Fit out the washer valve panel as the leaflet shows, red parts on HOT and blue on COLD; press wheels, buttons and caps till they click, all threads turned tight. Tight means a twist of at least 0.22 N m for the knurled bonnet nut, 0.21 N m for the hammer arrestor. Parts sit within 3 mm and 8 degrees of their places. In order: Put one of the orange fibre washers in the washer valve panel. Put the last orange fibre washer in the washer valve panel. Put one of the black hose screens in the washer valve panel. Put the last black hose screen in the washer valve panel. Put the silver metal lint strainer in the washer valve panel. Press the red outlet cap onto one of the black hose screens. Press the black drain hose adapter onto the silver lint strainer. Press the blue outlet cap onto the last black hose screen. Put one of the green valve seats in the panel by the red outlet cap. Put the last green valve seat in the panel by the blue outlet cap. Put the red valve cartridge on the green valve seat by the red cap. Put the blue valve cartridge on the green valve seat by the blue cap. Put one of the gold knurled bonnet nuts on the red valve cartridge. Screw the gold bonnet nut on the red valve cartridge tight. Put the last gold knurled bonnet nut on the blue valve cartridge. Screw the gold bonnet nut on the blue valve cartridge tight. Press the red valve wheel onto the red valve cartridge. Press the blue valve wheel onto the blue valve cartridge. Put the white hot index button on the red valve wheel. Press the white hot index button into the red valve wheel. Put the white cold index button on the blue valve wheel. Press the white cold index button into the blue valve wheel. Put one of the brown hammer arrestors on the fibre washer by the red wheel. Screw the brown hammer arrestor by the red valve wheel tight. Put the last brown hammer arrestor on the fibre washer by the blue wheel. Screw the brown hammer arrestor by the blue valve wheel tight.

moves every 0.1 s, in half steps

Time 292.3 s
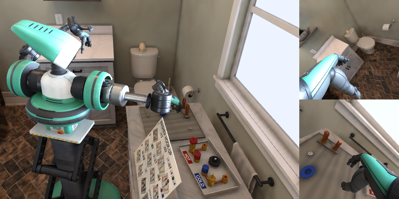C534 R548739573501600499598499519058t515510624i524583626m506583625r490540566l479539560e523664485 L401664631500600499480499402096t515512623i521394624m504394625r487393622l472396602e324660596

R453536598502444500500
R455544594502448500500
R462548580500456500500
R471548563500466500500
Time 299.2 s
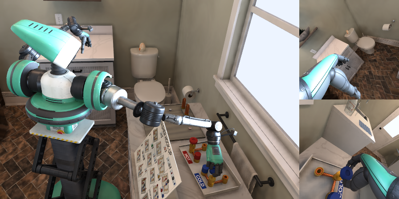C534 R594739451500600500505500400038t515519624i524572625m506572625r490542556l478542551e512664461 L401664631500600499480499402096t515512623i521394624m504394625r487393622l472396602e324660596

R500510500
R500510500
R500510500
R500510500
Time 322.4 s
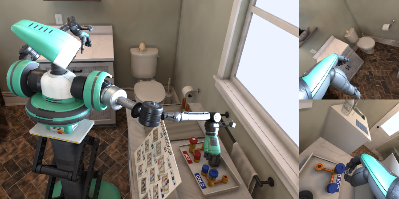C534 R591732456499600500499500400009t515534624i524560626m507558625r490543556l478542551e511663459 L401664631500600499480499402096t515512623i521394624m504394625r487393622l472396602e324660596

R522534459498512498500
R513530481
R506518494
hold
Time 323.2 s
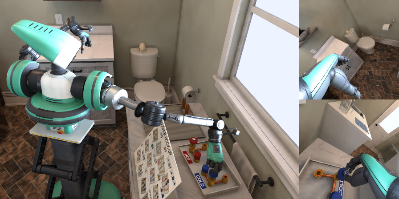C534 R594737451500600499496499400009t515534624i524560625m507558625r490543556l478542551e514665463 L401664631500600499480499402096t515512623i521394624m504394625r487393622l472396602e324660596

R498506498
R498510498
R500510500
R500510502
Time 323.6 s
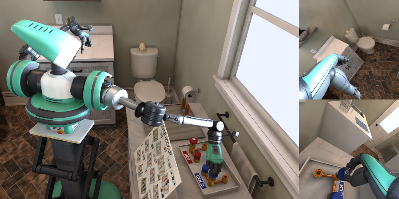C534 R594739451500600499496499400009t515534624i524560625m507558625r490543556l478542551e514666463 L401664631500600499480499402096t515512623i521394624m504394625r487393622l472396602e324660596

R500508502t501505499i499496499m500498500
Rt501500500i500499500m500499500
Rt500499500i500501500m500501500
Rt500499500i500502500m500502500
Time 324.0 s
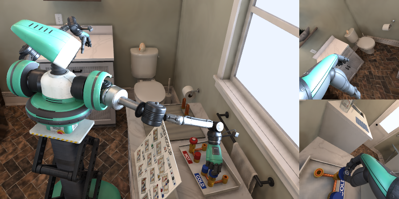C534 R594740451500600499496499400012t516533625i525561626m507558626r490543556l478542551e514666464 L401664631500600499480499402096t515512623i521394624m504394625r487393622l472396602e324660596

Rt500498500i500502500m500503500
Rt500497500i500503500m500504500
Rt500495500i499505500m500508500r500498504l500499503
Ri499504500m500506500
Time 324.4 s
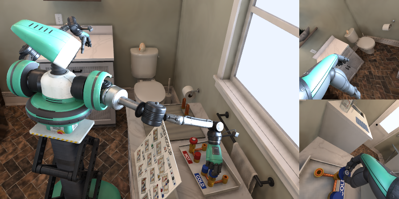C534 R594740451500600499496499400021t516529625i524565626m507565626r490542557l478541552e514666464 L401664631500600499480499402096t515512623i521394624m504394625r487393622l472396602e324660596

Ri499502500m500503500r500498507l501498506
Rr500500504
Rr500500504l500500503
Rr500500502l500500502
Rr500500502l500500502
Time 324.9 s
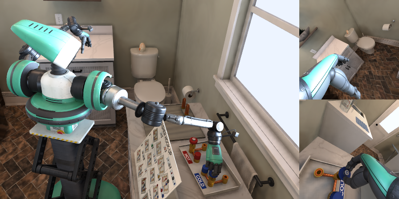C534 R594740451500600499496499400024t515527625i523566626m507566626r490541564l478540558e514666464 L401664631500600499480499402096t515512623i521394624m504394625r487393622l472396602e324660596

Rr500500502l501499502
hold
R500496500r500499501
R500488500r500499501
R500484496
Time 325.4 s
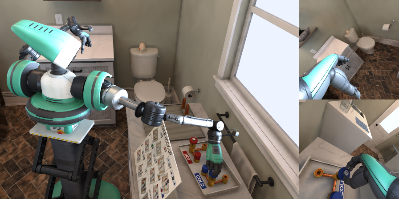C534 R594739451500600499496499400024t515527625i523566626m507566626r490540566l479539560e514666463 L401664631500600499480499402096t515512623i521394624m504394625r487393622l472396602e324660596

R498484492
R497486486
R497494478
R497500474
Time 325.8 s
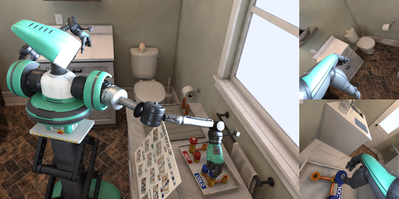C534 R593737447500600499496499400024t515527625i523566626m507566626r490540566l479539560e513665462 L401664631500600499480499402096t515512623i521394624m504394625r487393622l472396602e324660596

R499502480
R498502490
hold
R500500500
hold
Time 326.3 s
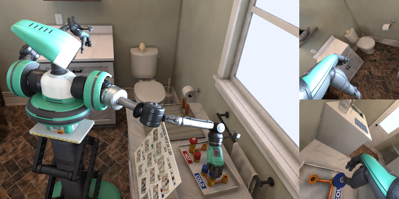C534 R593737445500600499496499400024t515527625i523566626m507566626r490540566l479539560e512665461 L401664631500600499480499402096t515512623i521394624m504394625r487393622l472396602e324660596

hold
R500502500
R500506500
R500510500
R500510500
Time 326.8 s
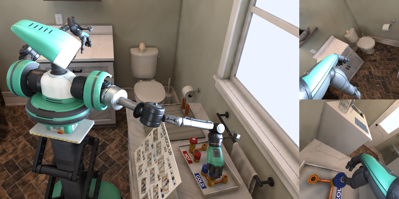C534 R593738446500600499496499400024t515528624i523566626m507566626r490540566l479539560e512665461 L401664631500600499480499402096t515512623i521394624m504394625r487393622l472396602e324660596

R500514500
R500518500t499499500
R500522498
R502528498
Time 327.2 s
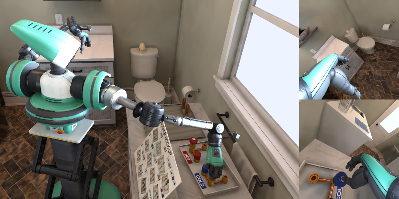C534 R593739446501600500496500400022t516529624i523566626m507566626r490540566l479539560e513666462 L400664632501600499480499402096t515512623i521394624m504394625r487393622l472396602e324660596

R502530498
R504504496500500502500
R504504496t498496502
hold
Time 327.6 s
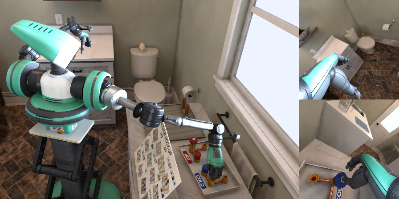C534 R593739445500600501496501400024t514528624i523566626m507566626r490540566l479539560e512666461 L401664631500600499480499402096t515512623i521394624m504394625r487393622l472396602e324660596

hold
hold
hold
R495490514498498502500t500496500i500502499m500503499
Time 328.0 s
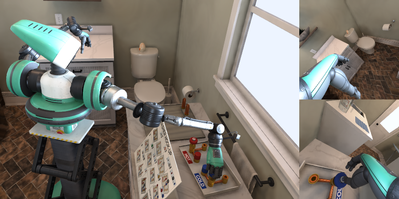C534 R593738446500600501496501400023t515528625i523566626m507566626r490540566l479539560e512666461 L400664631501600499480499402096t515512623i521394624m504394625r487393622l472396602e324660596

R490472534498494502500t500489500i500507500m500508500
R487458563498484502500t500492500i500507500
R484458589498470500500t500495500
R483466605500462500500
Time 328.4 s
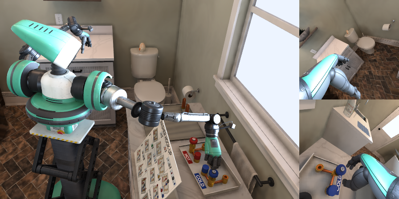C534 R591731459500600499509499400039t515519625i523573626m507573625r490540566l479539560e510661458 L401664631500600499480499402096t515512623i521394624m504394625r487393622l472396602e324660596

R485474611500458500500t500501500
R488482616500456500500
R488488616500454500500e508502508
R488492616502452502500
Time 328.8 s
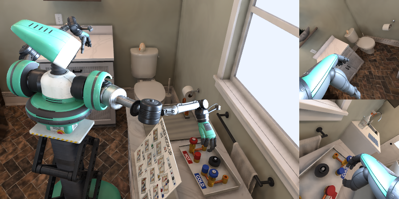C534 R588727484500600498541498409039t515520625i523573626m507574625r490540566l479539560e510659458 L401664631500600499480499402096t515512623i521394624m504394625r487393622l472396602e324660596

R488492616502452502500
R488494616500450500500
R488496618500450500500
R488498616500450500500
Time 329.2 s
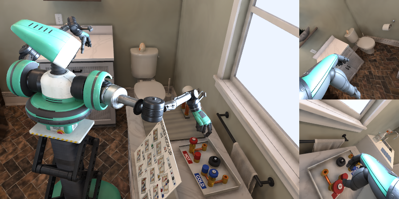C534 R585726509500600498572498430039t515520625i523573626m507574625r490540566l479539560e513659463 L401664631500600499480499402096t515512623i521394624m504394625r487393622l472396602e324660596

R490498616502448500500
R490498616502448500500e518514533
R490500616500448500500
R490502616500450500500
